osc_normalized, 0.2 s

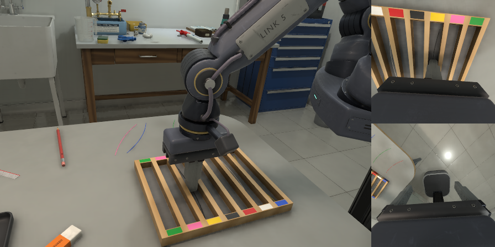R 444 31 1078, 0 0 -100, 0 -100 0, 110. L 430 535 817, 0 0 -100, 76 65 0, 0. Camera 336 927 1162, 25 -85 -47, -94 -32 8

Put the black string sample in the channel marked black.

[0.000, 0.000, 0.000, 0.000, 0.000, 0.000, -1.00, 0.012, 0.007, 0.012, 0.000, 0.000, 0.000, 1.00]
